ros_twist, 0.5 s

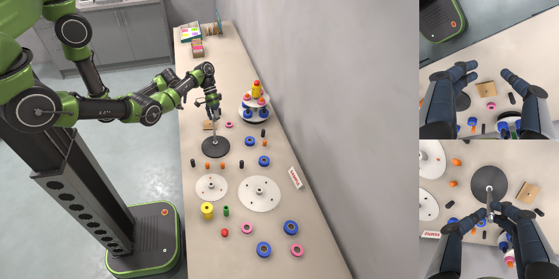R 562 160 218, 0 1 -100, -30 95 1, 1, tips 0 -11 143, 12 10 145, -12 4 144. L 407 411 133, 0 0 -100, 47 88 0, 40, tips 0 29 145, 12 -28 146, -12 -28 146. Base. Camera 487 -746 1044, 3 68 -73, 99 -13 -7

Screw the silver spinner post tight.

right_twist: {linear: {x: 0.002, y: 0.000, z: 0.000}, angular: {x: -0.01, y: -0.01, z: 0.26}}
right_gripper: {position: 0.004}
right_thumb: {thumb_x: 0.000, thumb_y: -0.019, thumb_z: 0.006}
right_index: {index_x: 0.000, index_y: 0.016, index_z: 0.004}
right_middle: {middle_x: 0.000, middle_y: 0.008, middle_z: 0.002}
left_twist: {linear: {x: 0.001, y: 0.000, z: 0.000}, angular: {x: 0.00, y: 0.00, z: 0.00}}
left_gripper: {position: 0.040}
left_thumb: {thumb_x: 0.000, thumb_y: 0.000, thumb_z: 0.000}
left_index: {index_x: 0.000, index_y: 0.000, index_z: 0.000}
left_middle: {middle_x: 0.000, middle_y: 0.000, middle_z: 0.000}
cmd_vel: {linear: {x: 0.000, y: 0.000}, angular: {z: 0.000}}
